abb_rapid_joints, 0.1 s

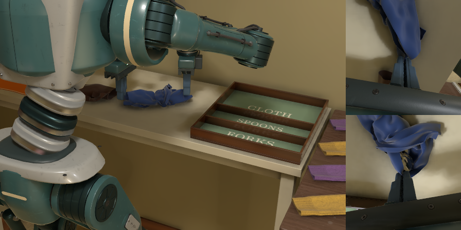R joints 64 34 -79 91 68 -87 -52, 476 -150 44, 0 -1 -100, 95 30 -1, 3. L joints 70 21 -95 98 71 -81 -14, 399 34 26, -1 0 -100, -100 6 1, 3. Torso joints 376. Base. Camera -886 -650 719, 82 33 -46, 38 -93 1
T_ROB_R: MoveAbsJ [64.1,33.9,-79.0,91.1,68.5,-87.0,-51.6], vmax, fine, tool0;
T_ROB_R: g_MoveTo 2.7;
T_ROB_L: MoveAbsJ [70.3,20.7,-95.2,97.6,70.7,-81.0,-14.3], vmax, fine, tool0;
T_ROB_L: g_MoveTo 2.6;
Set_torso [376.0];
Set_base [0.0,0.0,0.0];

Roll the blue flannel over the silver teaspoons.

T_ROB_R: MoveAbsJ [65.9,34.8,-79.7,93.3,70.1,-87.8,-49.2], vmax, fine, tool0;
T_ROB_R: g_MoveTo 4.3;
T_ROB_L: MoveAbsJ [70.4,20.7,-95.2,97.7,70.7,-81.1,-14.3], vmax, fine, tool0;
T_ROB_L: g_MoveTo 3.7;
Set_base [0.0,0.1,0.0];
